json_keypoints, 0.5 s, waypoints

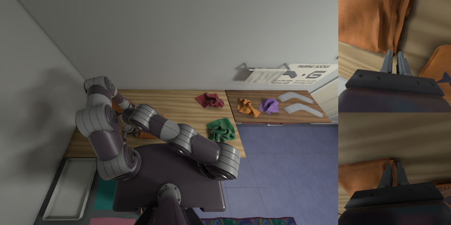R 283 263 845, 0 -5 -100, 0 100 -5, 16. L 437 268 845, -1 -29 -96, -1 96 -29, 16. Base. Head 0 60. Camera 9 20 1651, 50 -1 -87, 0 -100 1
{"right": {"points": [283.3, 269.0, 965.0, 283.3, 244.9, 846.1, 283.5, 281.0, 844.2]}, "left": {"points": [438.1, 302.6, 960.2, 437.0, 285.4, 840.1, 437.5, 250.6, 850.6]}, "base": [0.0, 0.0, 0.000], "head": [0.000, 1.049]}

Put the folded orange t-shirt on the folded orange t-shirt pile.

{"right": {"points": [282.7, 228.7, 1018.0, 282.7, 208.1, 897.2, 282.9, 257.8, 899.0]}, "left": {"points": [441.5, 264.2, 1014.0, 440.7, 270.0, 891.5, 441.3, 220.4, 899.5]}, "base": [0.1, -0.1, 0.000]}
